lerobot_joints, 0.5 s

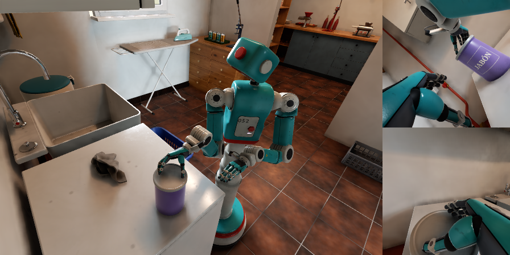R joints 33 -5 20 124 -31 -74 62, 408 -295 157, 83 -8 -54, 5 -97 22, 59, tips 10 -4 82, 14 64 83, 3 65 83, -8 65 80, -18 64 70. L joints 30 8 -52 111 -4 -36 28, 357 -119 87, 55 -53 -65, -47 45 -76, 63, tips 10 8 81, 14 -69 82, 3 -70 83, -8 -70 80, -19 -69 68. Torso joints 333. Camera 796 -236 620, -81 -1 -59, -5 100 5
{"right_j1.pos": 33.0, "right_j2.pos": -5.0, "right_j3.pos": 19.5, "right_j4.pos": 123.6, "right_j5.pos": -31.2, "right_j6.pos": -73.9, "right_j7.pos": 62.4, "right_grip.pos": 93, "right_thumb_x.pos": 10.0, "right_thumb_y.pos": -4.0, "right_thumb_z.pos": 81.9, "right_index_x.pos": 13.9, "right_index_y.pos": 64.4, "right_index_z.pos": 82.9, "right_middle_x.pos": 2.6, "right_middle_y.pos": 65.0, "right_middle_z.pos": 82.7, "right_ring_x.pos": -8.2, "right_ring_y.pos": 65.4, "right_ring_z.pos": 80.3, "right_little_x.pos": -18.1, "right_little_y.pos": 64.1, "right_little_z.pos": 69.5, "left_j1.pos": 29.9, "left_j2.pos": 7.8, "left_j3.pos": -52.0, "left_j4.pos": 110.8, "left_j5.pos": -4.2, "left_j6.pos": -35.5, "left_j7.pos": 27.6, "left_grip.pos": 100, "left_thumb_x.pos": 10.0, "left_thumb_y.pos": 7.6, "left_thumb_z.pos": 81.3, "left_index_x.pos": 13.9, "left_index_y.pos": -69.4, "left_index_z.pos": 82.1, "left_middle_x.pos": 2.6, "left_middle_y.pos": -69.8, "left_middle_z.pos": 82.7, "left_ring_x.pos": -8.3, "left_ring_y.pos": -70.2, "left_ring_z.pos": 80.2, "left_little_x.pos": -18.6, "left_little_y.pos": -68.7, "left_little_z.pos": 67.6, "t1.pos": 333.3}

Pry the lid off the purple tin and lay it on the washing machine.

{"right_j1.pos": 31.6, "right_j2.pos": -6.6, "right_j3.pos": 18.3, "right_j4.pos": 125.7, "right_j5.pos": -32.7, "right_j6.pos": -74.5, "right_j7.pos": 62.4, "right_grip.pos": 94, "right_thumb_x.pos": 6.0, "right_thumb_y.pos": -2.8, "right_thumb_z.pos": 81.5, "right_index_x.pos": 13.9, "right_index_y.pos": 63.8, "right_index_z.pos": 83.0, "right_middle_x.pos": 2.6, "right_middle_y.pos": 64.0, "right_middle_z.pos": 82.7, "right_ring_x.pos": -8.2, "right_ring_y.pos": 65.3, "right_ring_z.pos": 80.3, "right_little_x.pos": -19.7, "right_little_y.pos": 61.9, "right_little_z.pos": 70.5, "left_j1.pos": 29.9, "left_j2.pos": 7.8, "left_j3.pos": -52.0, "left_j4.pos": 110.8, "left_j5.pos": -4.2, "left_j6.pos": -35.5, "left_j7.pos": 27.6, "left_grip.pos": 100, "left_thumb_x.pos": 9.9, "left_thumb_y.pos": 7.6, "left_thumb_z.pos": 81.4, "left_index_x.pos": 13.9, "left_index_y.pos": -69.4, "left_index_z.pos": 82.1, "left_middle_x.pos": 2.6, "left_middle_y.pos": -69.7, "left_middle_z.pos": 82.7, "left_ring_x.pos": -8.3, "left_ring_y.pos": -70.2, "left_ring_z.pos": 80.2, "left_little_x.pos": -18.6, "left_little_y.pos": -68.6, "left_little_z.pos": 67.6, "t1.pos": 333.1}
